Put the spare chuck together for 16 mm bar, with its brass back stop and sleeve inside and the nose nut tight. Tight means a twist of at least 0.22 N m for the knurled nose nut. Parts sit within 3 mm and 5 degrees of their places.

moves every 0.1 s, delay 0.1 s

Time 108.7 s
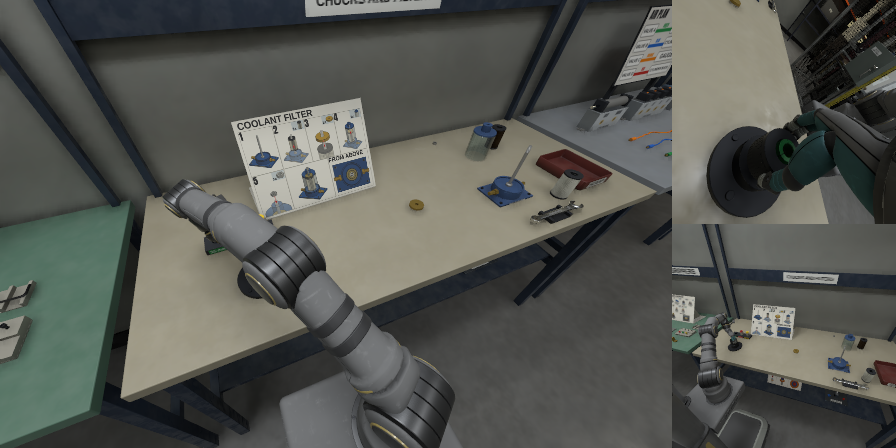C545 R452633354500600500597500476055t513506605i520573605m504573605e483572306

R501499500500443500500t500496500i500504500m500503500
R500499499500440499500t500494500i500505500m500505500
R501499500500440499500t500496500i500502500m501503500
R501499500500440500500t500499500
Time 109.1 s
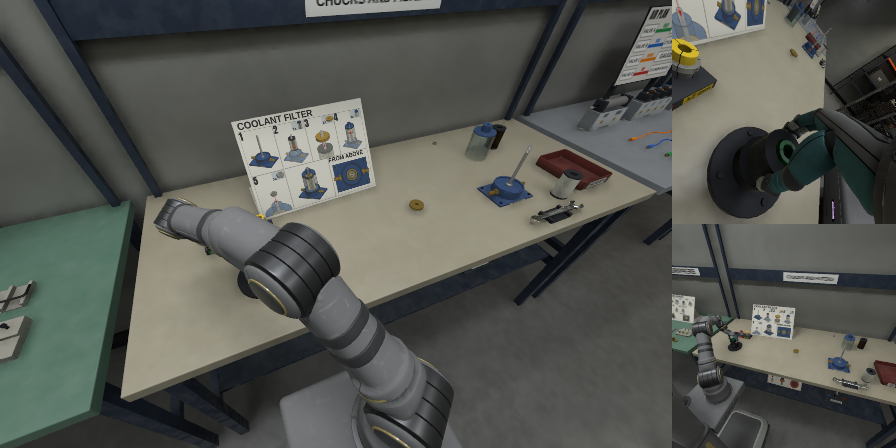C545 R452633354500600500594500534062t513502605i520577605m504576605e489562298

R501499500500440500500
R501499500500440500500
R500500500500440500500
R501500500500443500500
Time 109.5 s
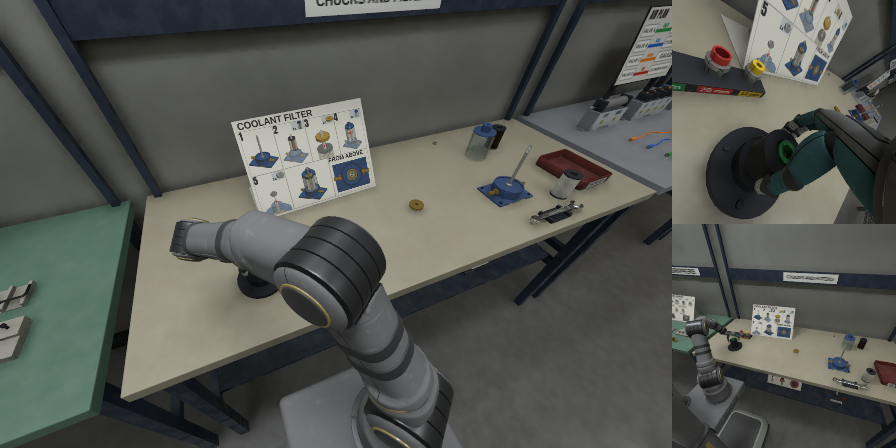C545 R452633354500600500551500586064t513501605i520577605m505578605e500553290

R501499499500459501500
R501499500
R500499500500492501500
hold
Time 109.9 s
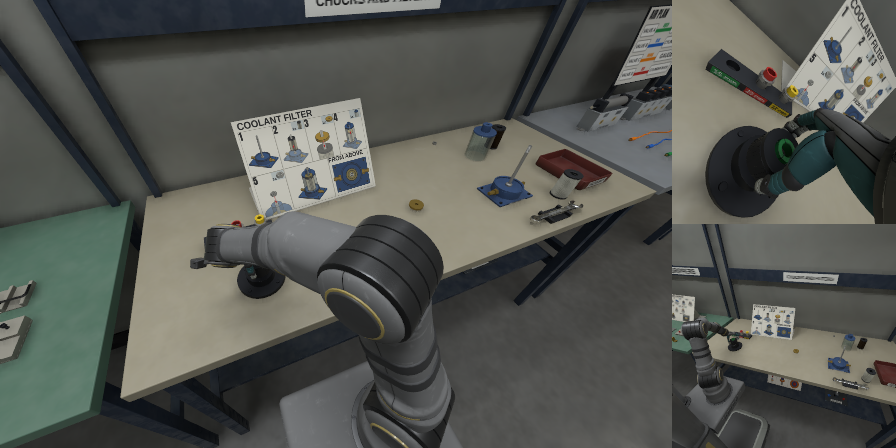C545 R452633354500600500503500600064t513501605i520577605m505578605e509549286

hold
hold
R501500501500501500500t500504500i500496500m500495500
R501500501500502500500
R501500501500503500500t500504500i500496500m500495500
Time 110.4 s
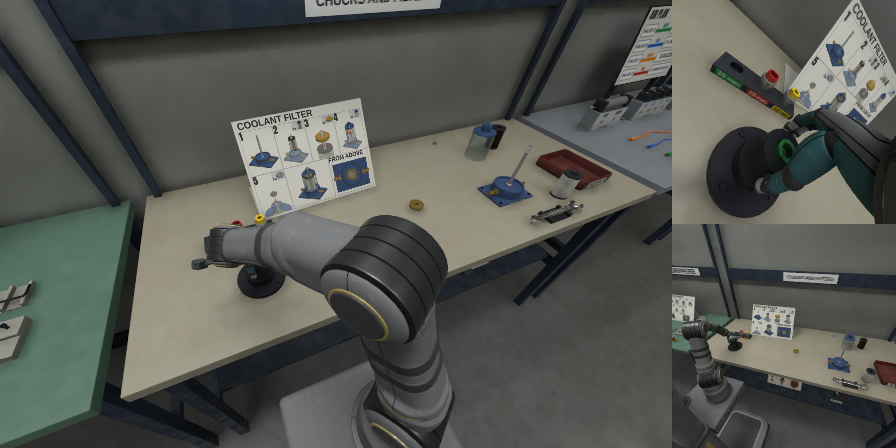C545 R452633354500600500501500600060t513502605i520575605m505575605e510549286

R500500501500503500500t500504500i500495500m500495500
R500500501500504500500t500504500m500495500
R500500501500506500500t499500500i500501500m500499500
R500500500500510500500t501509500i500497500m500496499
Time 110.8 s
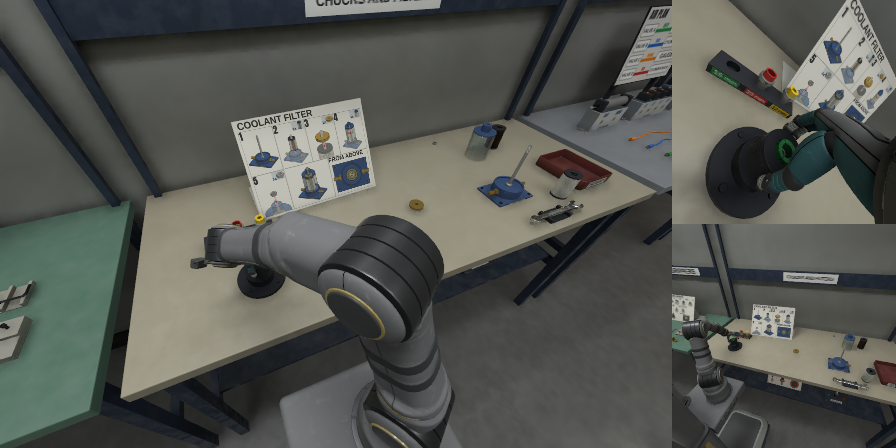C545 R452633354500600500504500600054t513505605i520572605m505572606e509549286

R500500500500516500500t502519499i499492500m500492499
R501500500500531500500t503526496i499487499m500488497
R501499501500546500500
R500499501500557500500t503525496i499487499m499486497
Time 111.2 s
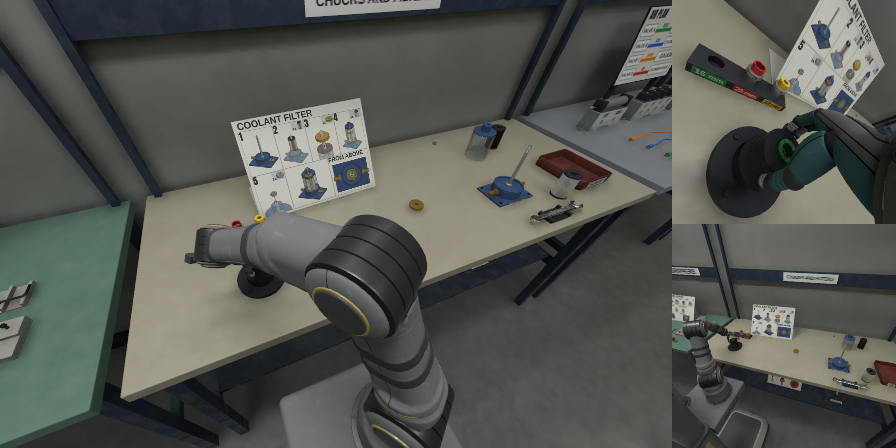C545 R452633354500600500521500598052t512507605i520571606m506571605e506550288

R500499501500561500500t503525496
R500499501500563500500
R500500501500563500500
R500500501500563500500
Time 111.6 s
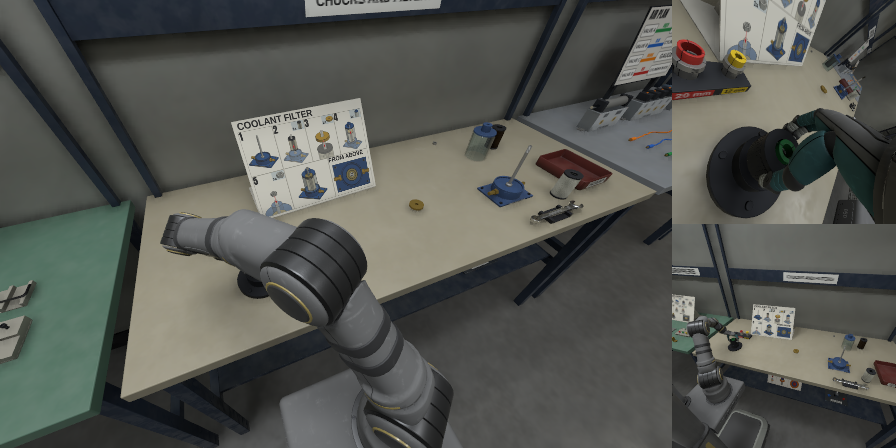C545 R452633354500600500582500558051t512507605i520571605m505571605e494557294

R500500501500563500500
R500500501500563500500
R500499501500560500500
R501499501500543500500
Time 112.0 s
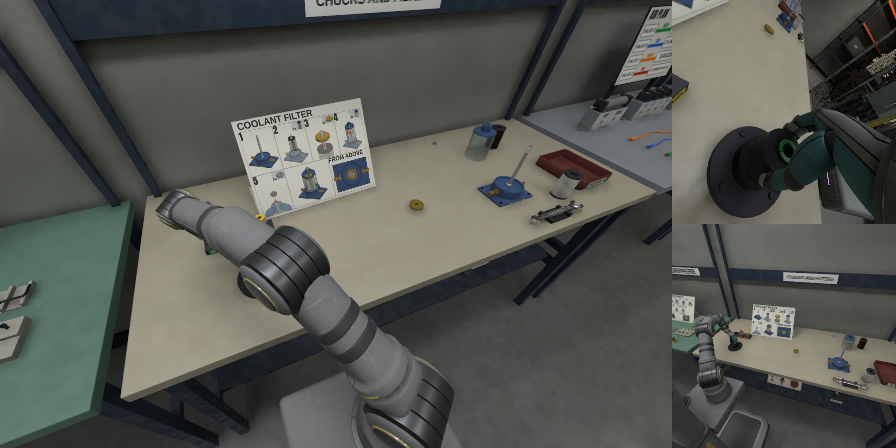C545 R452633354500600501600500491051t512507605i520571605m505571605e484568302

R501499501499524500500
hold
hold
R501499501500501500500
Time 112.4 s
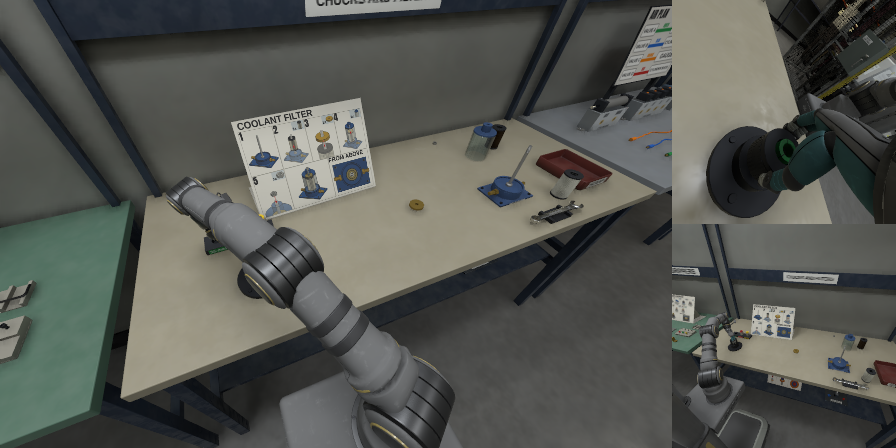C545 R452633354500600500593500462051t512507605i520571606m505571605e482574308

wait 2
R501499500500498500500t502513499i499493500m500493499
R501499500500495500500t501500500i500499500m500499500
R500499500500485500500t500499500i500501500m500501500
R500499501500473500500t499499500i500502500m500502500
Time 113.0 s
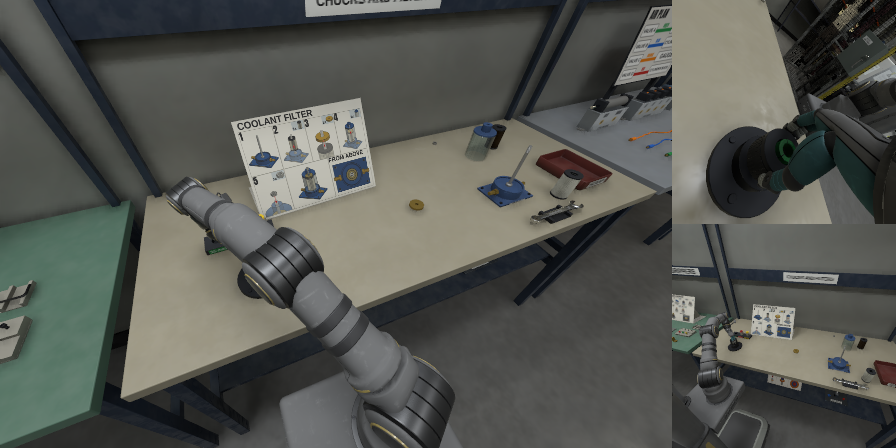C545 R452633354500600500593500464053t513506604i520572606m505571605e482574307

R500499501500457500500t499499500i500502500m500502500
R501500501500444500500t499498500i500502500m500503500
R501500500500435500500t500495500i500505500m500505500
R501499500500431500500t500496500i500504500m501504500
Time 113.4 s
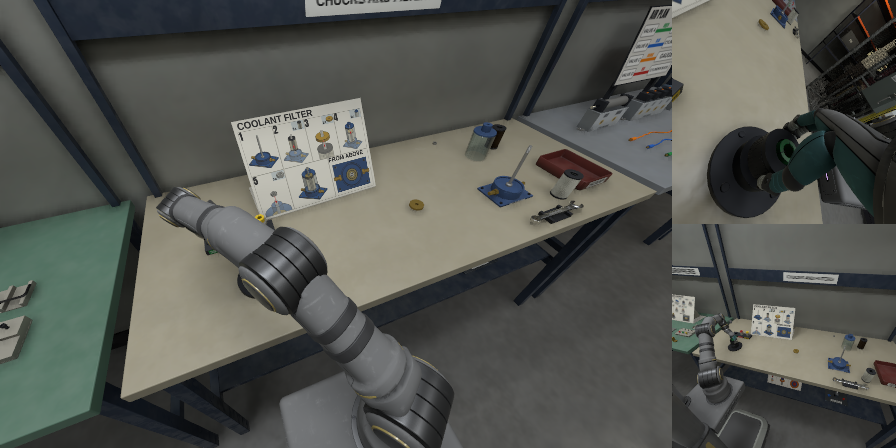C545 R452633354500600500600500503057t512504604i520574606m505574605e484568302

R501499500500430500500i500502500m501502500
R501499500500430500500
R501499500500430500500t501500500
R501499499500430500500
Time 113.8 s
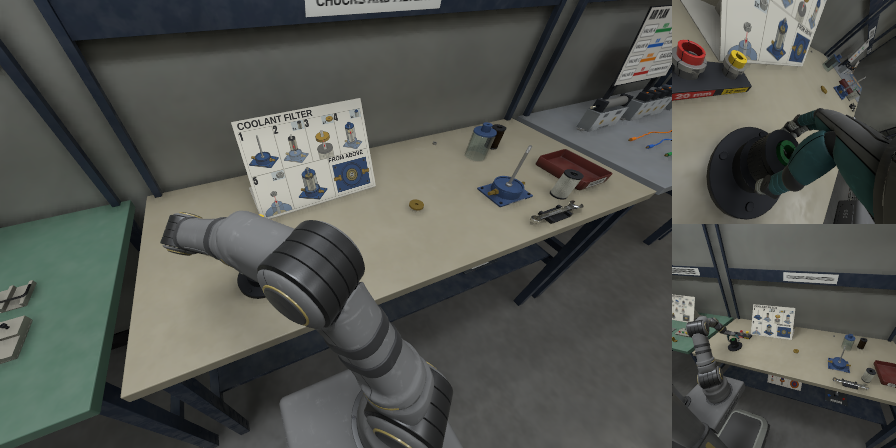C545 R452633354500600500569500572065t512501605i520578606m506578605e495556292

R501499499500430500500
R501500499500432500500
R501499500500440501500
R500499500500450501500
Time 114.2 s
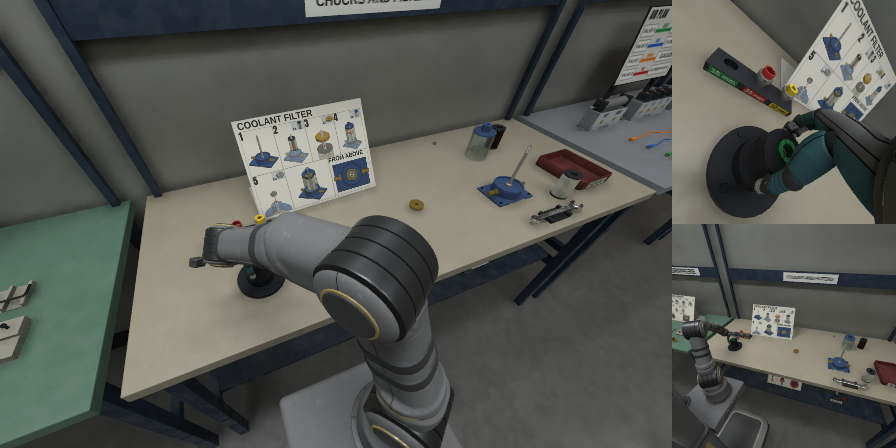C545 R452634354501600499498501600064t513501605i520578606m506578605e510549286

R500499501500459501500
R500499502500463501500
R501499502500464501500
R501499503501464501500e508501511
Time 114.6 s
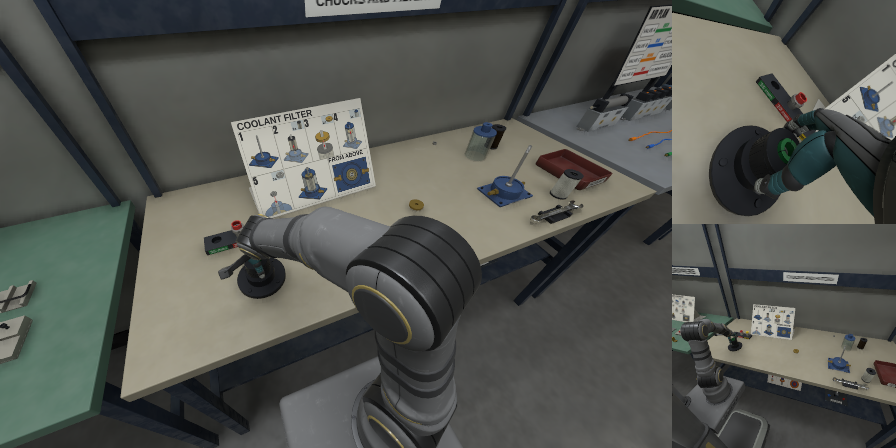C545 R452634353501600499448501585064t513501605i520578606m506578605e516547284

R500499503501465501500
R500499502500462501500
R499498501500451501500
R499498501500440501500
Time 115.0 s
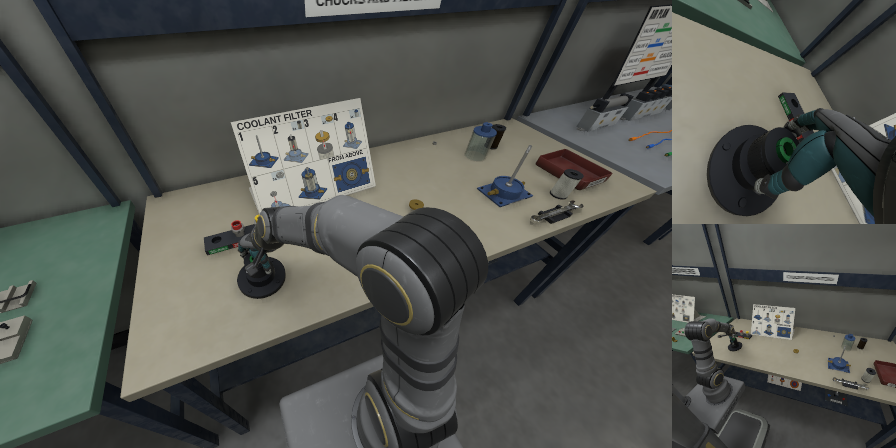C545 R453634354501600500419501559064t513501605i520578606m506578605e518548288

R499498501500433501500e505517550
R499499501500430501500
R501499501499429501500
R501500501499429501500
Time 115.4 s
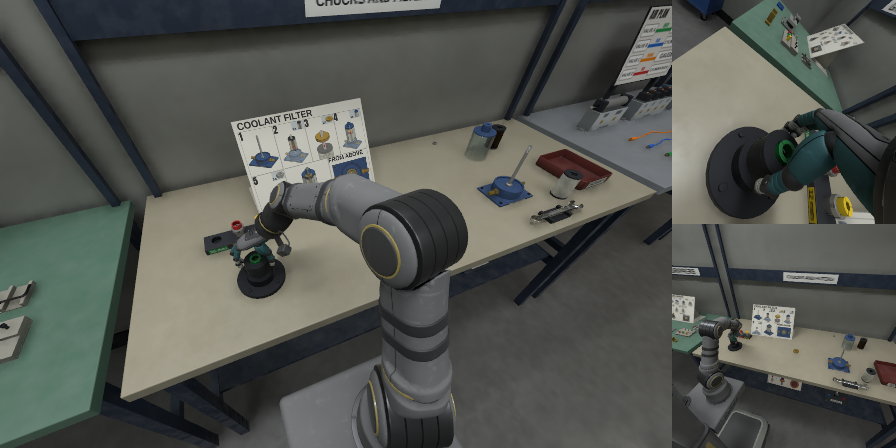C545 R452633354501600501400501493064t513501605i520578606m506578605e519552302

R502501501499430500500
R502501501500430500500
R502501501500430499500
R502501501500430499500
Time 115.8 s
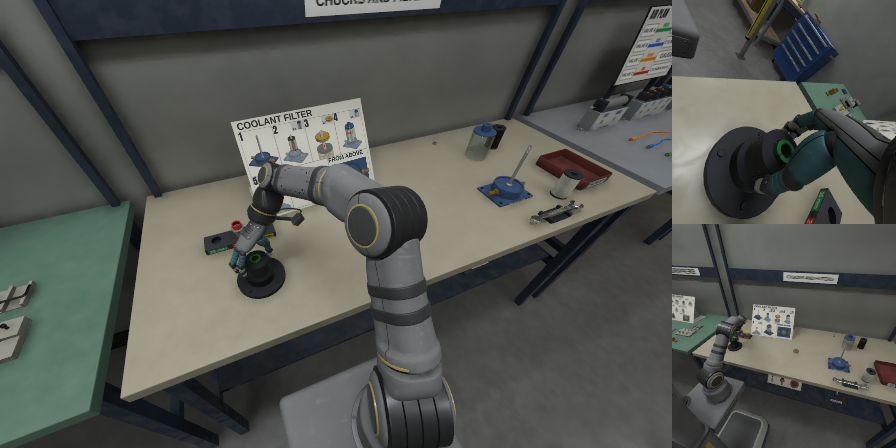C545 R452633354499600501435500424064t513501605i520578606m506578605e516564319

R501501500500430498500
R501501500500437498500
R500500500500456498500
hold
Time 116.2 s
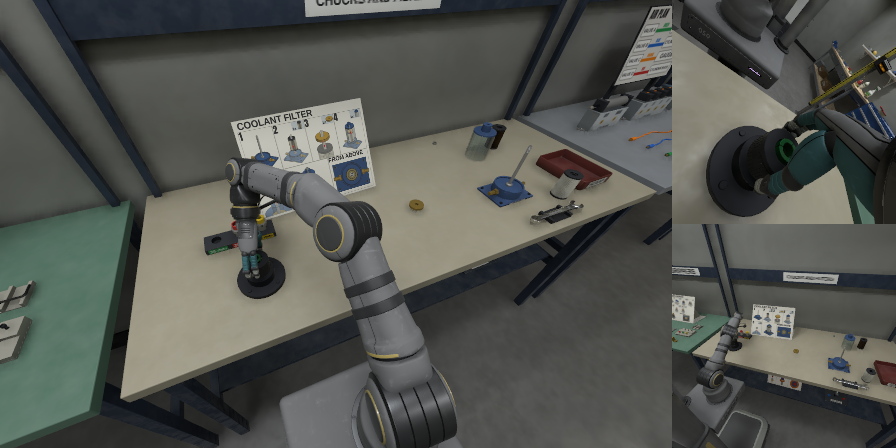C545 R452633354499600500507500400064t513501605i520578606m506578605e503577326

hold
hold
hold
R501500500500501500500t500501500m500499500
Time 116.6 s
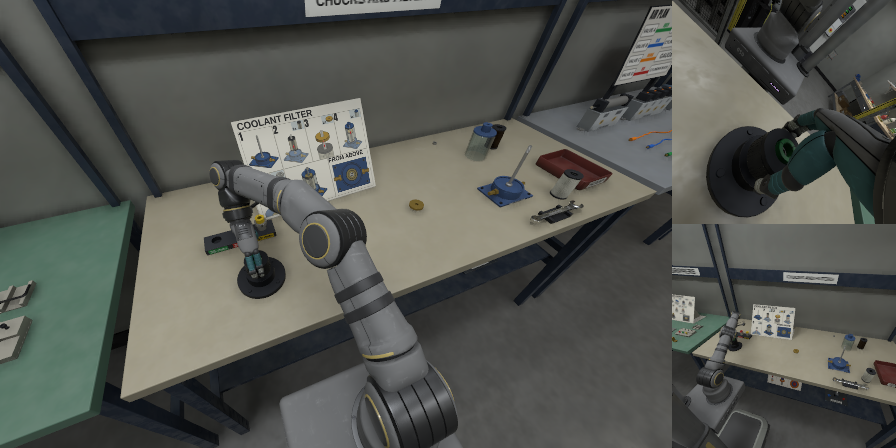C545 R452633354500600500527500404064t513501605i520578606m506578605e499580326

R501500500500502500500t500505500i500496500m500495500
R501500500500503500500
R500500500501503500500t500505500i500496500m500495500
R500500500501504500500t499505500i500496500m500495500
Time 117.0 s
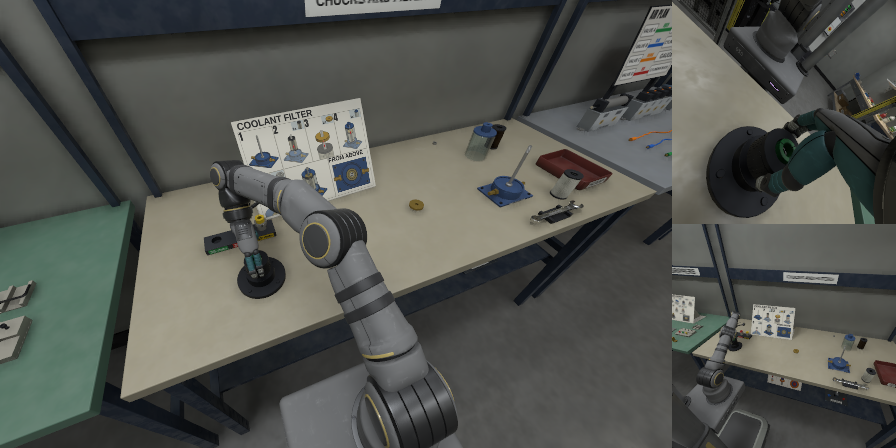C545 R452633354500600500525500403058t513504605i520575606m506574605e500580326

R501499500500505500500i500496500m499500500
R501499500500510500500t500504500i500499500m500498500
R501499500500517501500t501513499i499495500m500494499
R501499500500534501500t502523497i499490499m500488498
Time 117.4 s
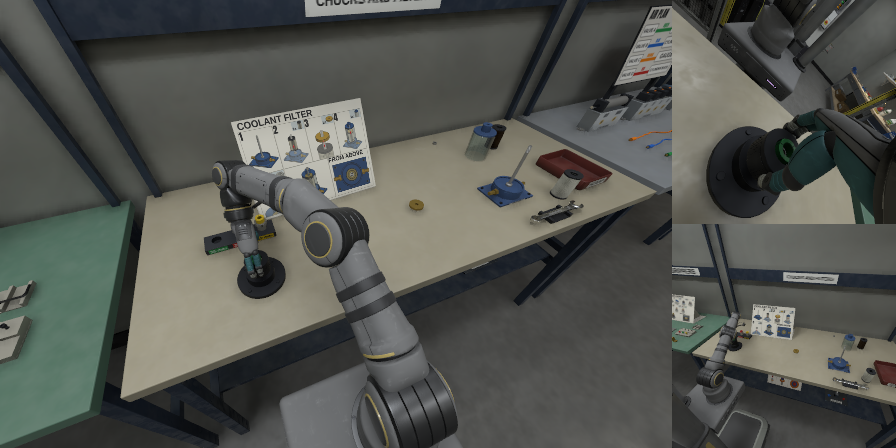C545 R452633354501600500520500402054t512506604i521573606m505573605e501579326

R501499500500551501500t503525496i499488499m500488497
R501499500500564500500t503526496i499487499m500486498
R501499500500570500500t503527496
R501499500499573500500i498487499
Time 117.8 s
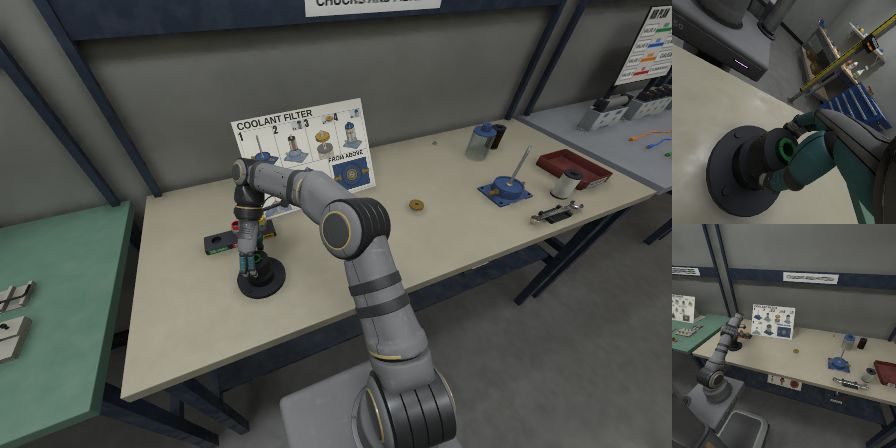C545 R452634354500600501473501404051t512508604i521572605m506571605e509572324

R501499500499574501500t504527495
R501499500500574501500
R501499500500573501500
R501499500500573500500
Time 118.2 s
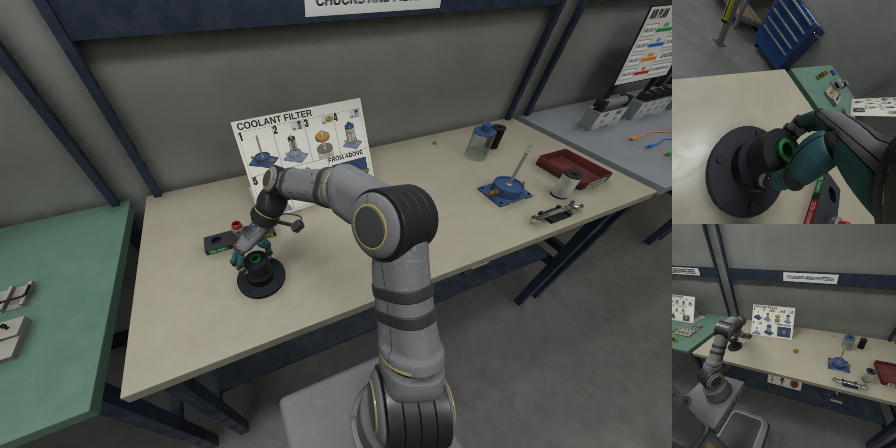C545 R452634354500600500411501454051t512507605i520571605m506570605e519558312

R501499500500569501500
R501499500500550501500
R501499500501528501500
R500499500
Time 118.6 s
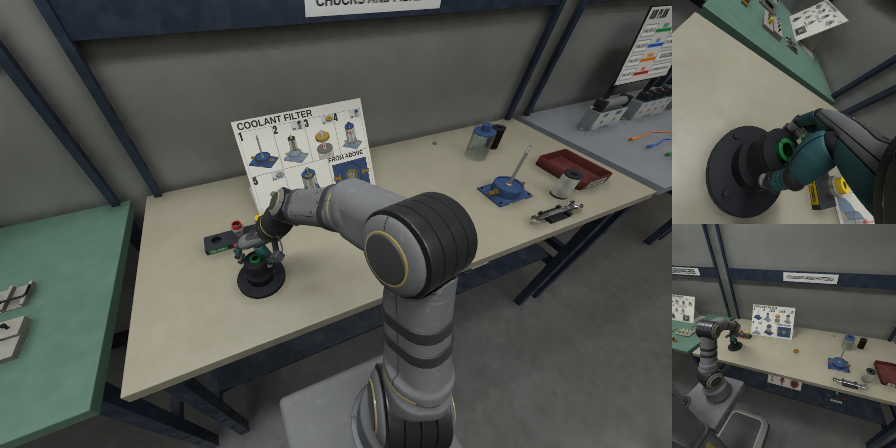C545 R452634354500600500404500527051t512507605i520571605m505571606e520550295

hold
R500499500500501500500
hold
hold
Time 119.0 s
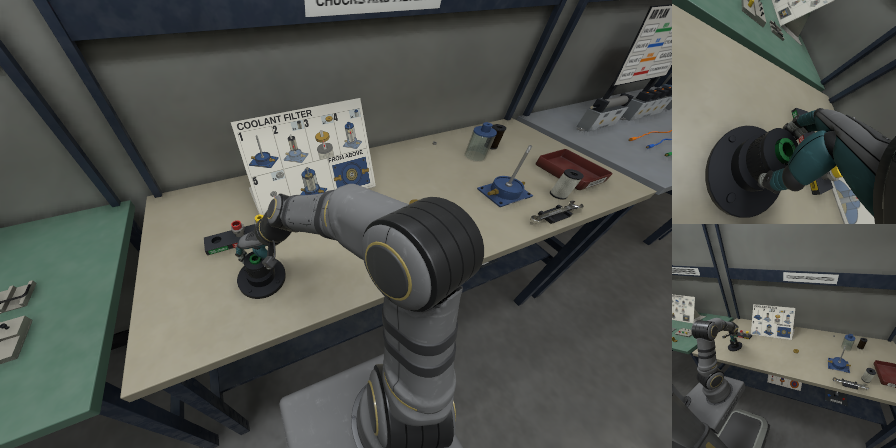C545 R452634354500600501407500536051t513507605i520571605m505571606e519549293

hold
R500499500500508500500
R500499500500515500500
R500499500500521500500
R500499500500524500500
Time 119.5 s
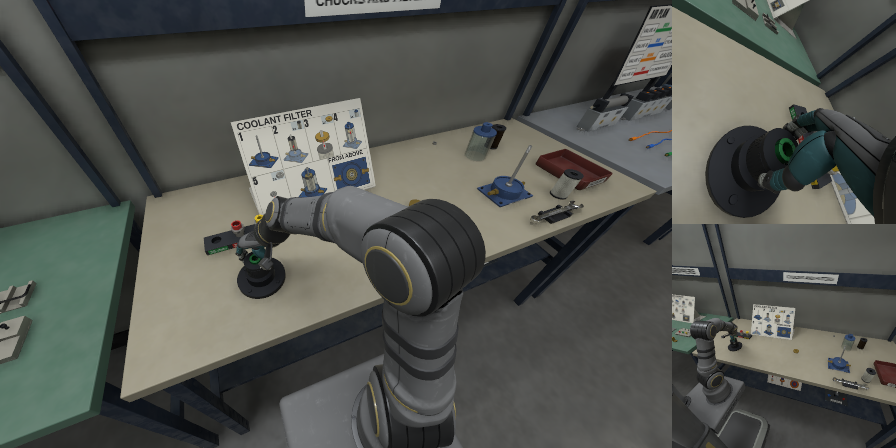C545 R452634354500600500411500545051t513507605i520571605m505571606e519549292

R500499500500525500500
R500499499500525500500
R500499500500524501500
R500499500500524501500
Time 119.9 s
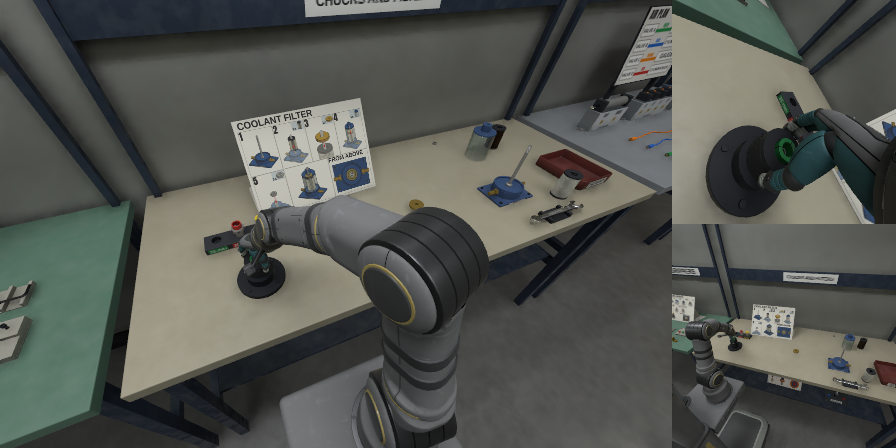C545 R452634354501600500426501567051t512508604i520571605m505571606e518548287

R500499500500524500500t505527495m499487497
R500499500500524500500
R500499500501525500500
R500499500501525500500
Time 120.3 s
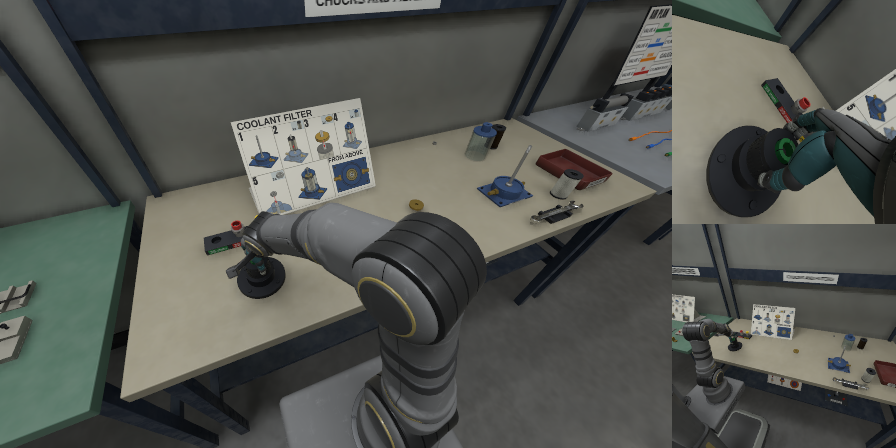C545 R452634354500600499446501584051t513508605i520572605m504571605e517547285

R500499500501525500500
R499499500501525500500
R499499501501525500500
R499499501501525500500
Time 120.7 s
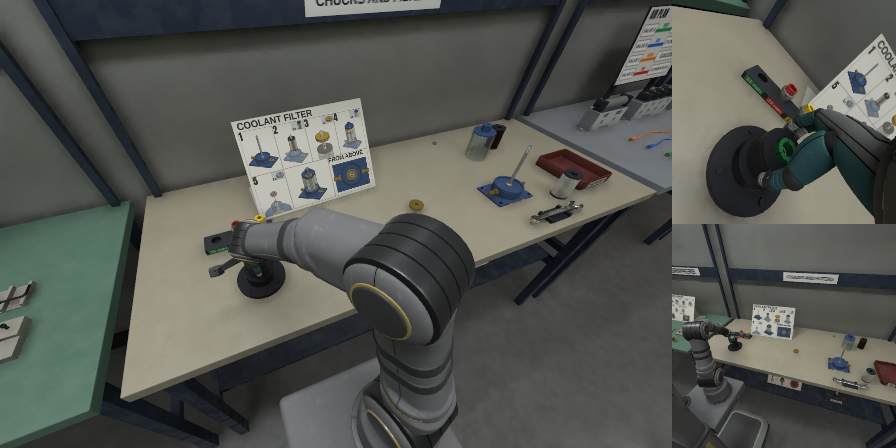C545 R452634354500600500472500596051t514508605i520572605m504571605e515548285

R499499501500524500500
R500499501500524500500
R500499501500524500500
R500499501501525500500
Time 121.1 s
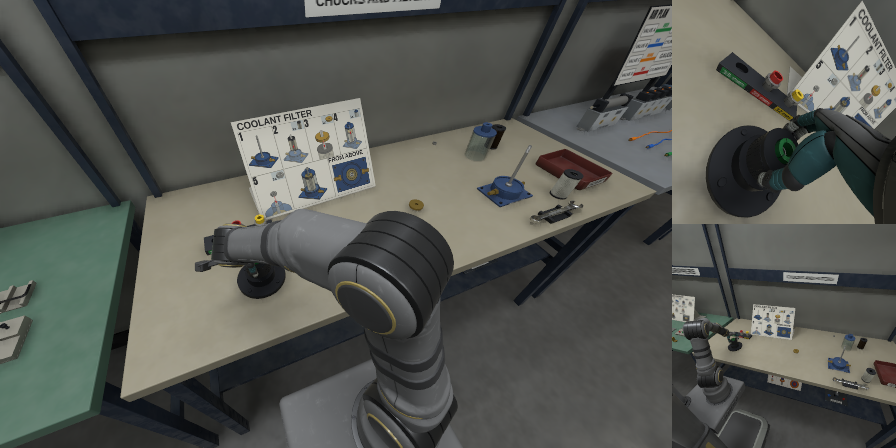C545 R452634354500600500498500600051t514508605i520572605m504571605e511549287

R499499501501525500500
R500499501501525500500
R500499501500525500500
R500499501500525500500
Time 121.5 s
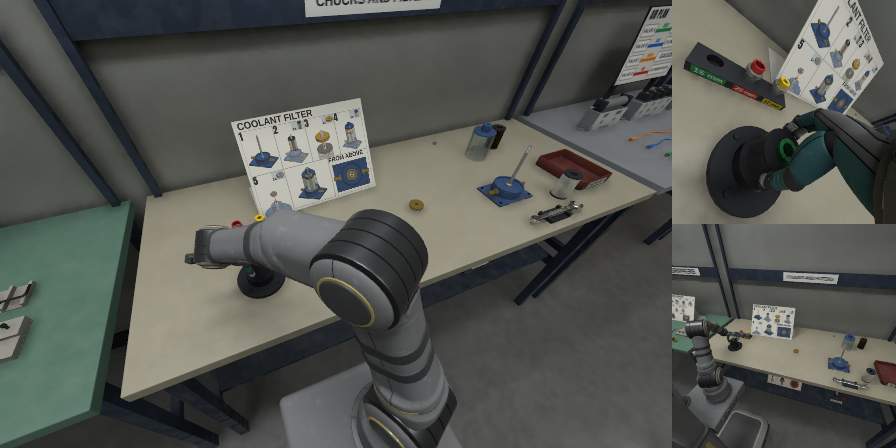C545 R452634354500600500525500597051t511508604i520572605m505571605e507550289

R500499501500525500500
R501499501500525500500
R501499501500525500500
R501499501500525500500
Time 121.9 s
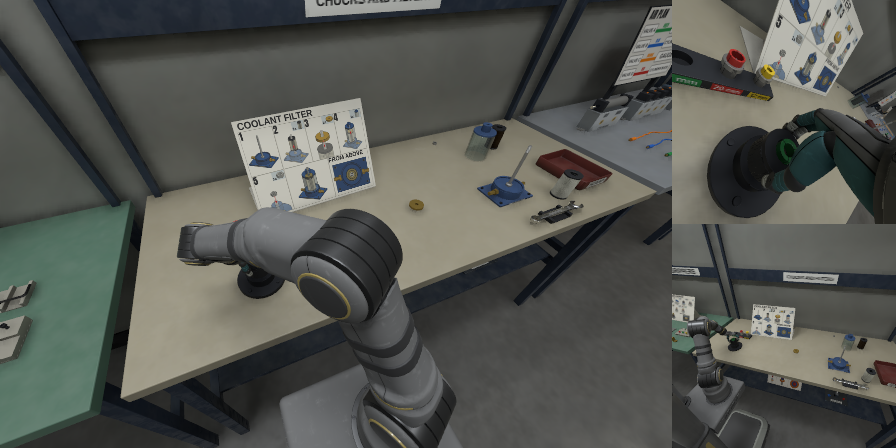C545 R452634354500600500550500587051t509508604i521571605m505571605e503553292

R501499501500520500500t511526495i497487499m500486497
R501499500500516500500
R501499501500512500500t514526495
R501500501500499500500
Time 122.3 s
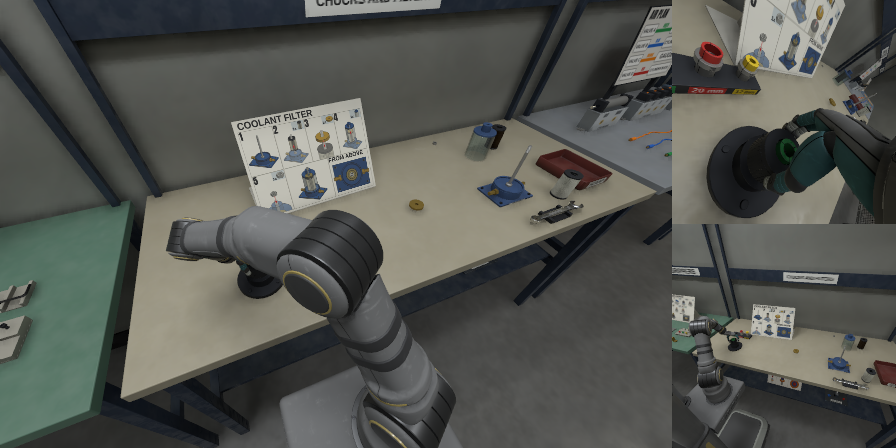C545 R452634354500600500567500575050t506508604i521571605m506571605e498555295

Rt516527495m498486497
hold
Rt517527495
hold
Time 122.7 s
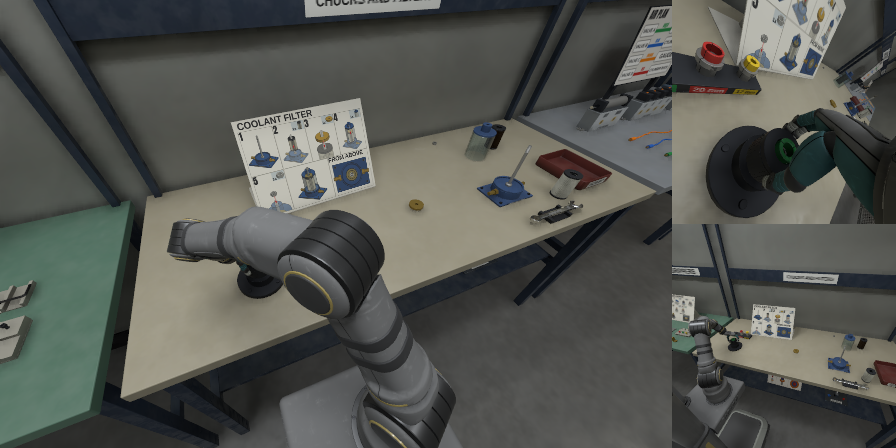C545 R452634354500600500564500577050t508508604i521571605m506571605e499555295

Rt512524496i498489499m499488497
Rt506510500i499496500m499495499
R500499501t499500500i500501500m500501500
Rt500499500i500501500m500501500
Rt501499500i500502500m500502500
Rt501498500i500502500m500502500
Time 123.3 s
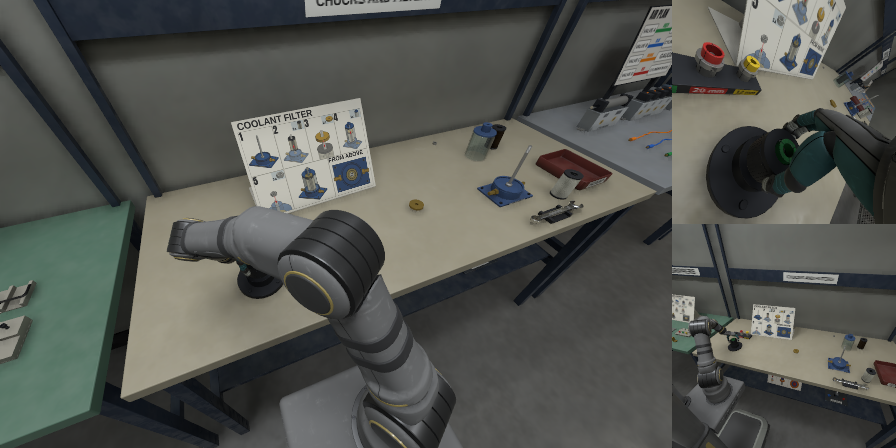C545 R452634354500600500565500576055t507506604i521573605m506573605e499555295

Rt501496500i500505500m500504500
Rt503489500i500509500m500509500
Rt504488500i499512500m500512500
Ri499508500m500508500
Rt502497500i499503500
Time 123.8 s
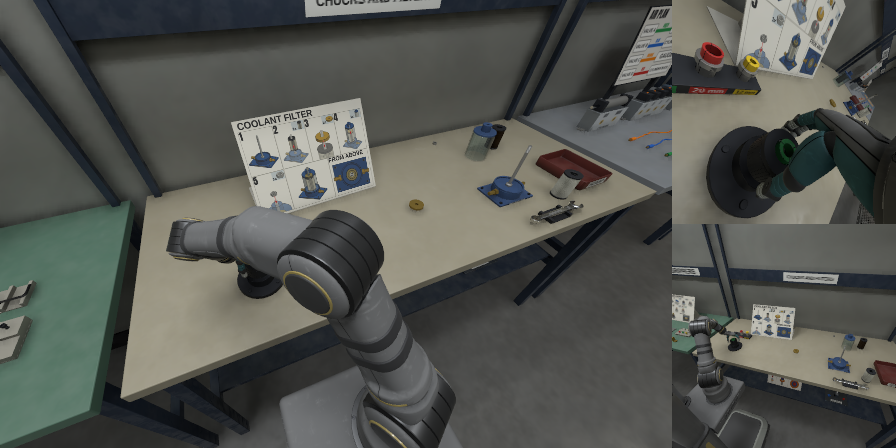C545 R452634354500600500565500576069t509499604i521580606m506580605e499555295

Rt502500500
Ri500499500
hold
hold
R500493501
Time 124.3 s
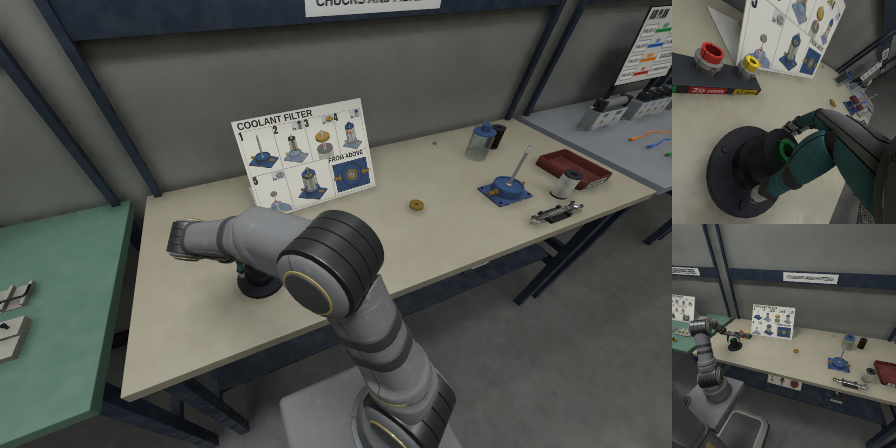C545 R452634354500600500565500576079t513493604i520585606m506585605e499555295

R501483501
R501470499
R503461495
R507453485
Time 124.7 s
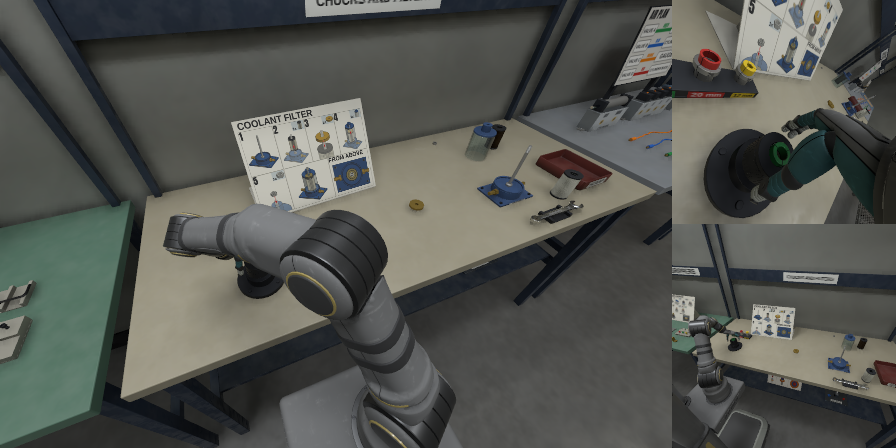C545 R452629354500600500565500576079t513493604i520585605m506585605e500554294

R511450475
R513453470
R512461472
R509474481
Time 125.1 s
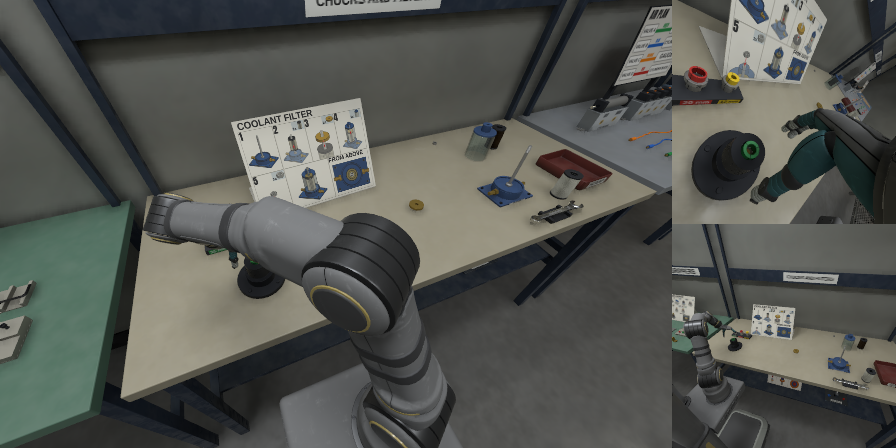C545 R455614347500600501565500576079t513493604i520585605m506585605e507550288

R505486490
hold
hold
hold
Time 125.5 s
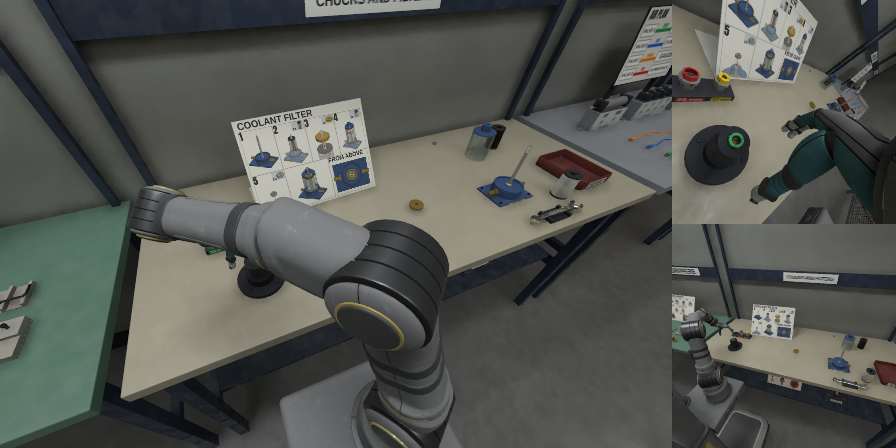C545 R457607342500600500565500576079t513493604i520585605m506585605e510548284

hold
hold
hold
R500500502
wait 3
